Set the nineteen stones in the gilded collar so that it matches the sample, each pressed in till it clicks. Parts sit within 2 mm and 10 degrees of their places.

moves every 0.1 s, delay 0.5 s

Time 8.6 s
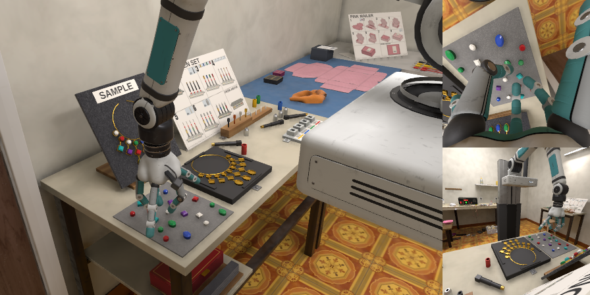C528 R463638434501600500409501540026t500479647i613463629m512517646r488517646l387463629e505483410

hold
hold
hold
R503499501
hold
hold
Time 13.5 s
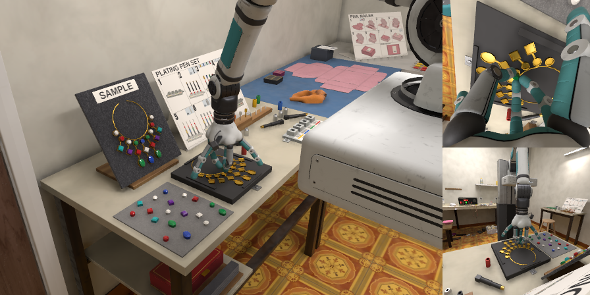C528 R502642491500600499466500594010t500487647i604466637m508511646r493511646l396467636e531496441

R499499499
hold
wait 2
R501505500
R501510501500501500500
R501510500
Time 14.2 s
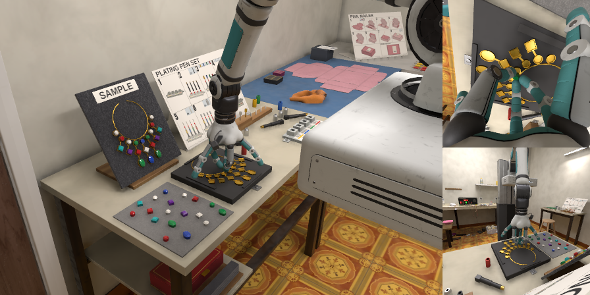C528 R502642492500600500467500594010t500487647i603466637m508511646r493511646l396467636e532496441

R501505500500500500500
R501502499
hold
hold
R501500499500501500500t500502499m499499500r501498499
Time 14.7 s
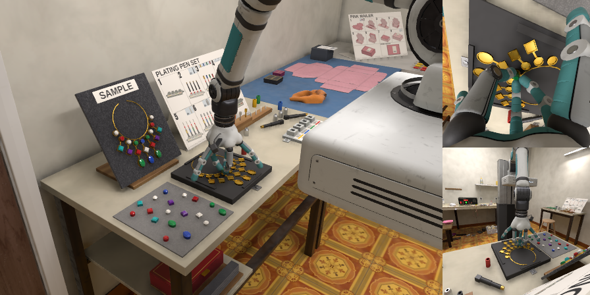C528 R502645492500600500467500595010t500487647i603466637m508511646r493511646l396467636e531498442

R501499499500503500500t500501500r500499500
R501497499t500499500m500501500r500501500
R501496500r500501500
R501492500t500499500m501501500r499501500
R500489499t500499500m501501500
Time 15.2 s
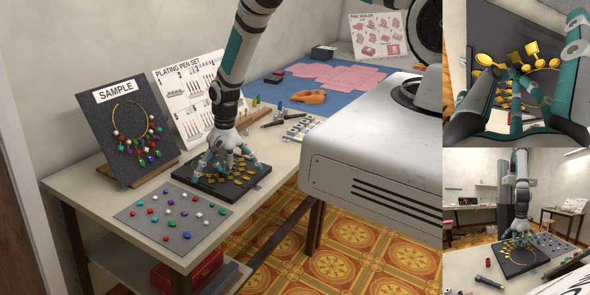C528 R502646492500600500467500595010t500487647i603466637m508511646r493511646l396467636e531500442

R500491499t500497500m502502500r498502500
Ri503499498l498499498
Ri506498495l495498496
Rt500499499i507498494l494498496
Rt500503499i507498494m499498500r501498500l493498495
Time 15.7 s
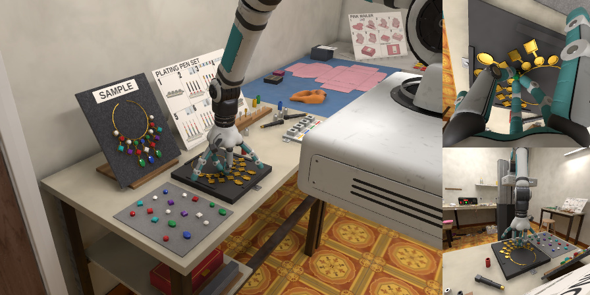C528 R502644492500600500470500595013t500485647i603466637m508512647r492512647l396467636e531498442

R501499500500501500500t500506500m497496500r503496500
R500498501500502500500t500505500m497496500r503496500l498499498
R500499501500502500500t500505500m497495500r503495500
R500500501500503500500t500506500m496495500r503495500
R500500501500503500500t500505500m496495500r504495500
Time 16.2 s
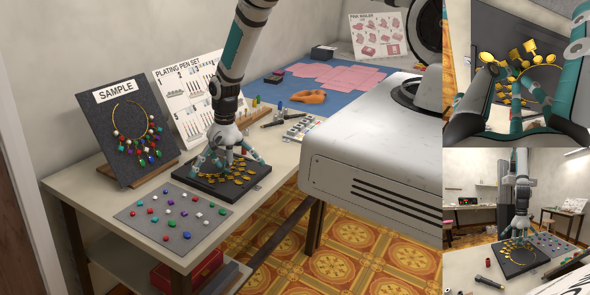C528 R502643492500600500470500595018t500482647i609464632m510514647r490514647l390464632e532497442

R500499501500502500500t500505500m495494502r505494502
R501499500500502500500t500503498i499500501m496496499r505496499
R501500500500503500500t500504498i496501504m495495496r505496495l502501502
R501503499t500504498i495502505m494495496r505495496l503501503
R501506499i496501503l504501503
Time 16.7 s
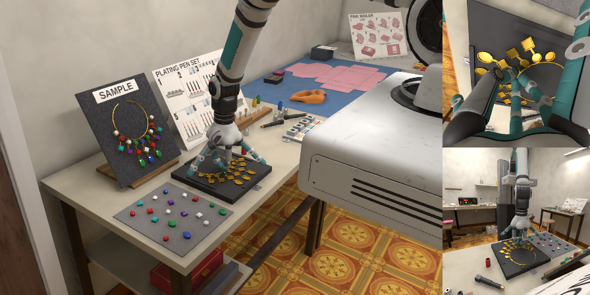C528 R501643493500600500474500596004t500491647i613463629m507508648r493508648l387463629e532497442

R500508499i498501502l503501502
R500510500
R501511500i501500499l504501503
R501509500
R501502500
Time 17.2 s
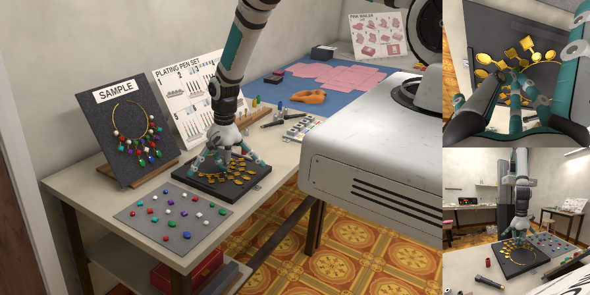C528 R502644493500600499477501597000t500495646i609464632m506506650r493506649l390464632e532498442

R501494500i498500501
R501490503i497501502
R502488506i497501502
R503492504
hold
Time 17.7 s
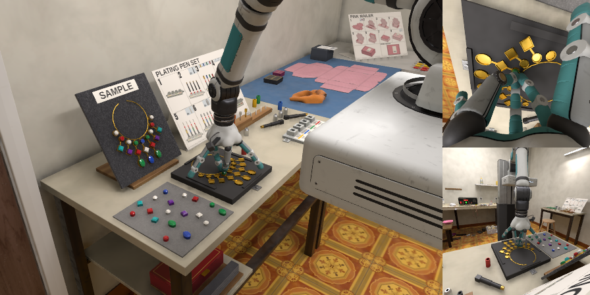C528 R501644493500600499477501597000t500496645i607465634m506506650r493506650l395466636e531499442

hold
hold
R496499498t500501499m496497497r505497497
R491499495t500494500i504499497m501504499r499505499l496499497
R484499491t500484503i508498494m504509498r499505496l493498494
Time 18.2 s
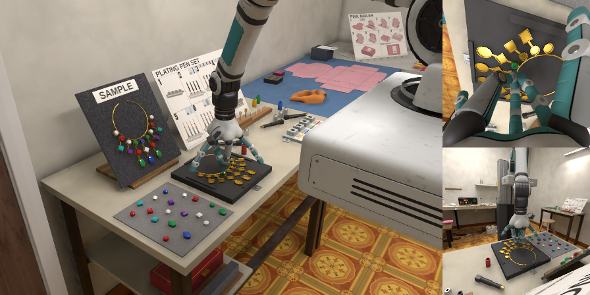C528 R502641495500600499477501597000t500495646i604466636m506506650r493506650l396466636e532496442

R476500487t500486501i508497493m506511499r494511498l492498493
R467500483m507511500r494510499
R461499480m504505499r495507500
R458498478t500499499i504499496
R458499478i504499496
R458502478
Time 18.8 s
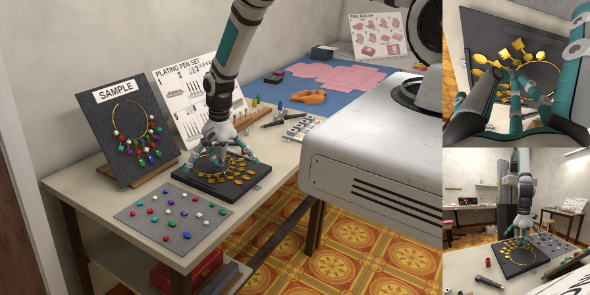C528 R497641493500600500477501597010t500485648i610465632m508510648r493508647l392465633e530497441

R460506479t500499500i504499496
R465510482
R473513486i504499496
R484513491
R493511495
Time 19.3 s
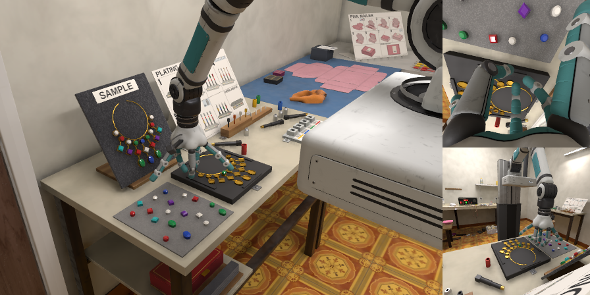C528 R474641481501600500477501597025t500480647i610464632m513516647r487517647l387464629e519500433

R498506499
hold
R501499500
hold
hold
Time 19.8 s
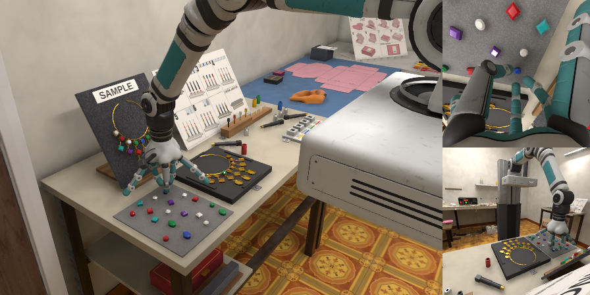C528 R459648474501600500477501597026t500479647i610464631m513517647r487517647l387464629e510509427

hold
hold
R502499501
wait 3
R501503499t500504500i502499498m497497500r503497500
R501508499t500505500m496496500r503496500
R501508500t500505500m496495500r503496500
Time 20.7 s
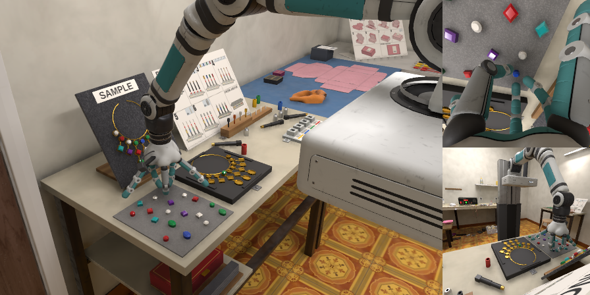C528 R459649474500600500477501597026t500479647i610464631m513517647r487517647l387464629e510511427

R500504500t500505500m496495500r504496500
Rt500505500m497496500r503496500
R502502499500500500500t500503498m498497498r502498498l501500501
Rt500503498i499500500m498497498r502498498l502501502
Rt500504498i499500501m497497498r503497498l503501503
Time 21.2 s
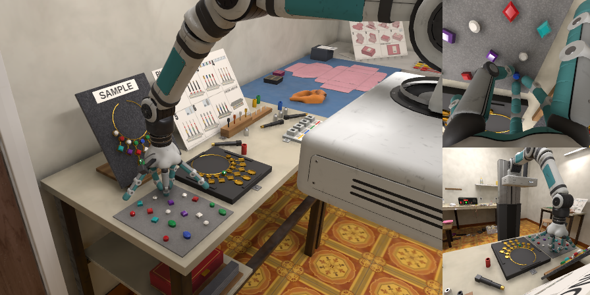C528 R459651474500600499477501597019t500483647i610464632m510514647r489514647l387464629e510513427

Ri499500501r502497499l504501504
R503500498t500503499l504501504
R503496498i499500500l506502505
R504489499l503501503
R511480505
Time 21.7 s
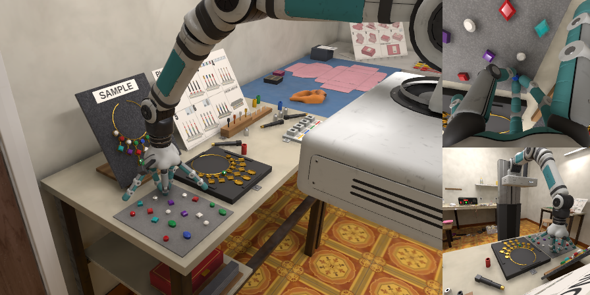C528 R458651474500600500477500597011t500486646i609465633m508510646r492511646l389464630e510514427

R522476510500501500500i497501502m498497499l501500500
R534480516500502500500l499500499
R543487520500502500500l500500499
R549493522500502500500l502500501
R549497523500502500500
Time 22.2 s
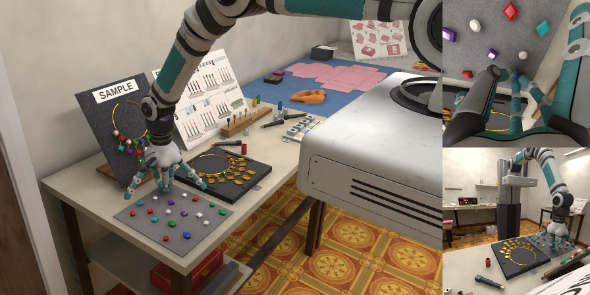C528 R459648474500600500477500597010t500487647i607465634m507510647r491511647l394466635e510512427

R549499523500502500500
R548499523500503500500
R544500520
R538501517500502499500
R527503512500502499500
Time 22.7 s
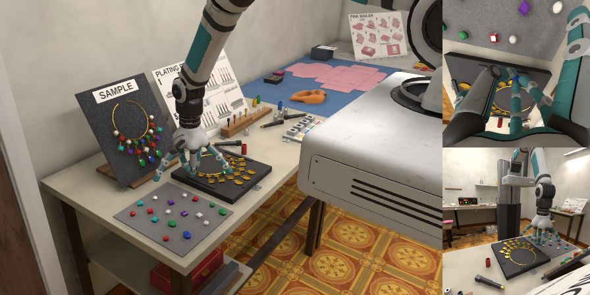C528 R480641484500600500480500598010t500487647i604466636m507510647r491511647l396466636e519499434

R516505507
R507504502
hold
hold
hold
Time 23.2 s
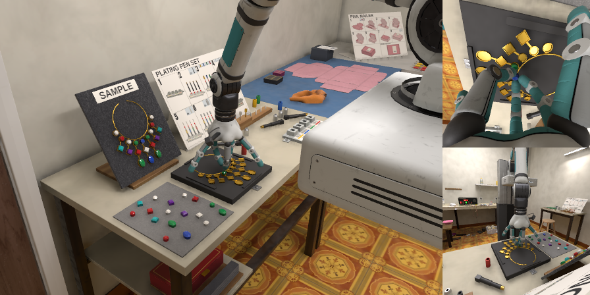C528 R503642495500600500485500599010t500487647i604466636m507510647r491511647l397466637e532496442

R501499499500501500500
R500501500
R499505501
R499507500
R500505500
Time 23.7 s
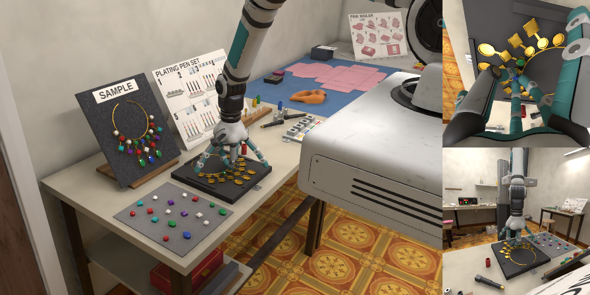C528 R506643496500600500485500599010t500487647i604466636m507510647r491511647l397466637e535498444

R501502499
R501501499
hold
hold
R501500500500501500500t500502499r502499499
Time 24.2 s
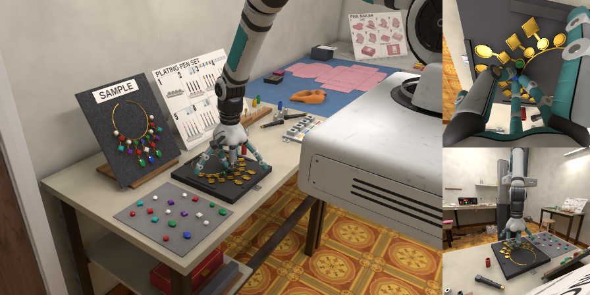C528 R506646497500600500486500599010t500487647i604466636m507510647r491511647l397466637e534500444

R501499500500502500500t500501500m500499500r501500500
R501498499500502500500t500499500m500501500r500501500
R501495499m500501500r499501500
R501492499m500501500
R501490499t500499500m501501500r499501500
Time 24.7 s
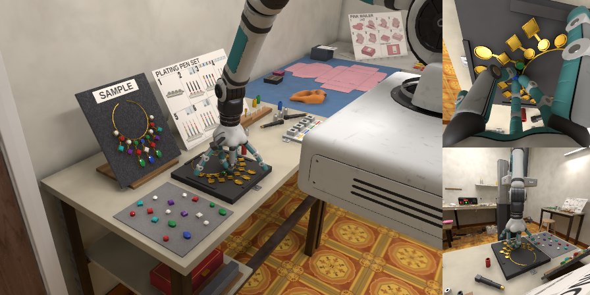C528 R506646497500600500486500599010t500487647i604466636m507510647r492511647l397466637e534501444

R501493499t500497500m502503500r498503500
Ri502500499m503503500r498502500l498500499
Ri505499496l495499496
Ri506498495m501502500r500501500l493498495
Ri506498495m500501499l494498495
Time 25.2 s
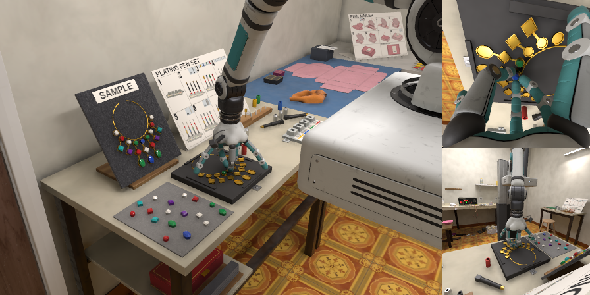C528 R506644497500600500488500599013t500485647i604466636m508511648r491512647l397466637e534499444

Rl495499496
R500498499i503499498
Rl497499497
R500499499
hold
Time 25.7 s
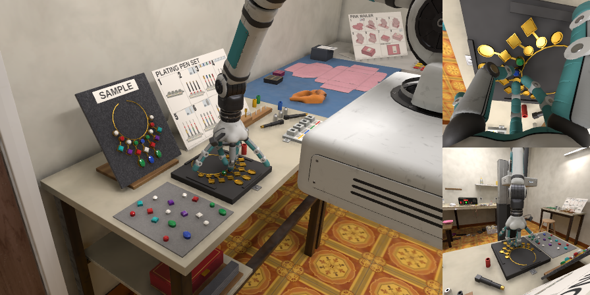C528 R506643497500600500488500599019t500482647i609465632m510514647r489514647l391464632e534498444

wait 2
R501498500500506500500t500504500m498497500r502497500
R502498501500512500500t500506500m498496500r503496500
R501499501501514500500m497496500r503496500
R501500501501513500500t500506500m497496500r503495500
R501500501500513500500t500506500m497496500r503495500
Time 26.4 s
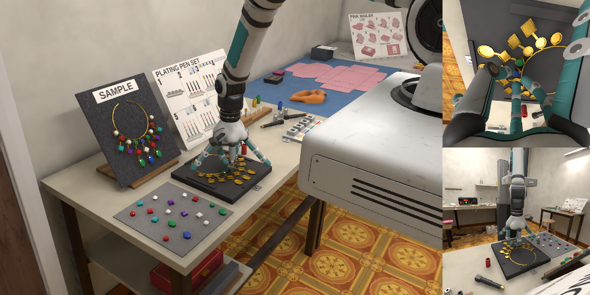C528 R506643496500600500488500599019t500482647i613463629m510514646r490514647l389464631e534498443

R501499501500514500500t500506500m497496500r504495500
R501499500500514500500t500505499m496495500r505494501
R501499500500513500500m495494502
R501503499t500504498m496496498r504496497l499500499
R501507499500502501500t500505498i498501502m496497495r505495496l501500501
